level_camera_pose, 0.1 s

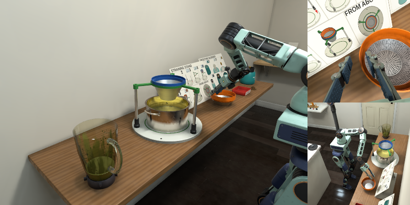R 428 476 1374, -33 73 60, 88 1 47, 39. Base. Camera 564, 0 37 93, 100 0 0
R607619593467573560588501547039 B500500500

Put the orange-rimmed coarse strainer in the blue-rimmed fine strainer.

R607623594467573560588501547039
